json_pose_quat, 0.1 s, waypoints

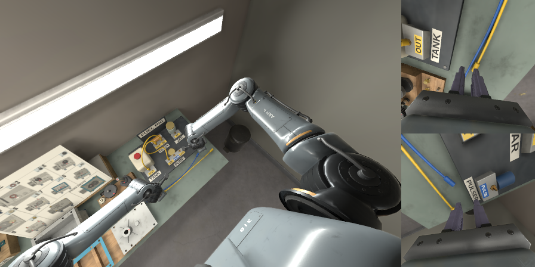R 425 -239 70, 12 -24 -96, 96 -21 17, 28. L 382 131 48, 14 6 -99, -98 -12 -14, 19. Base. Camera 205 -40 920, 31 -27 -91, -67 -75 0
{"right": {"position": [0.425, -0.239, 0.070], "rotation": [0.132, 0.777, 0.615, -0.027], "gripper": 0.028}, "left": {"position": [0.382, 0.131, 0.048], "rotation": [0.067, -0.746, 0.662, -0.033], "gripper": 0.019}, "base": [0.000, 0.000, 0.000]}

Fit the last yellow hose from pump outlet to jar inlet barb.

{"right": {"position": [0.398, -0.260, 0.055], "rotation": [0.164, 0.744, 0.642, -0.089]}, "left": {"position": [0.369, 0.147, 0.049], "rotation": [0.102, -0.716, 0.689, 0.030], "gripper": 0.020}}
